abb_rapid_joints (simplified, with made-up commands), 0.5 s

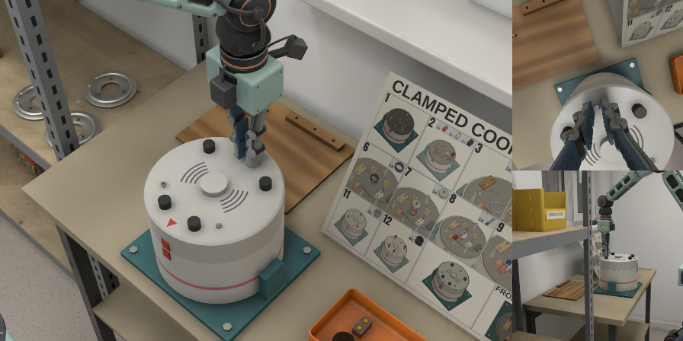R joints -18 28 -24 99 13 56 166, 524 -1 920, 0 0 -100, 6 -100 0, 14. Torso joints 288. Base. Camera 43 -602 1754, 42 51 -75, 76 -65 -2
MoveAbsJ [-18.3,27.6,-23.9,99.1,13.2,56.1,166.2], v10, fine, tool0;
g_MoveTo 14.3;
Set_torso [288.1];
Set_base [0.0,0.0,0.0];

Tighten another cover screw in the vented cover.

MoveAbsJ [-15.7,26.6,-20.4,98.5,10.8,56.8,150.7], v30, fine, tool0;
g_MoveTo 14.8;
